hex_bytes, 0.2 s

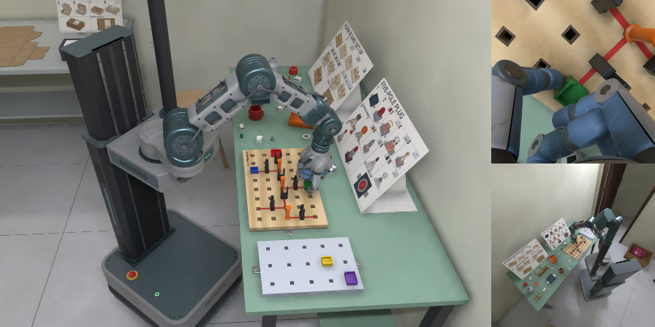R 222 1005 1033, -12 99 0, -5 0 100, 38, tips 0 -29 157, -15 0 129, 0 28 158, 23 0 97. Base. Camera 1042, 0 66 75, 100 -1 0

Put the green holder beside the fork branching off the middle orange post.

8117D8766800800800BDF8008008008008008008008337E9800800800800800800
